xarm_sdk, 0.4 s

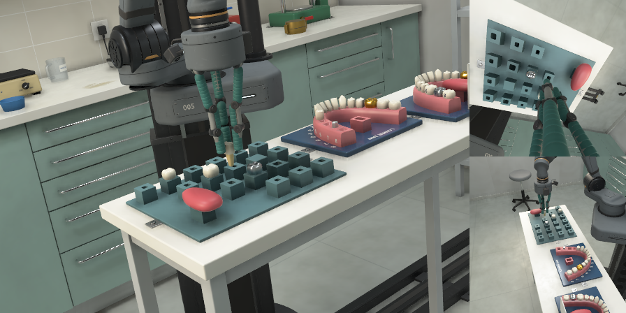R 456 24 72, 0 0 -100, 100 2 0, 19. Base. Camera 1458 -62 390, -94 9 -32, 14 98 -14
arm.set_servo_cartesian([455.8, 23.9, 71.8, 179.7, 0.0, 91.4])
arm.set_gripper_position(126)
base.move(0.0, 0.0, 0.0)

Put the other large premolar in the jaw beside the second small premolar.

arm.set_servo_cartesian([403.6, 76.2, 96.4, 180.5, 0.1, 106.8])
arm.set_gripper_position(96)
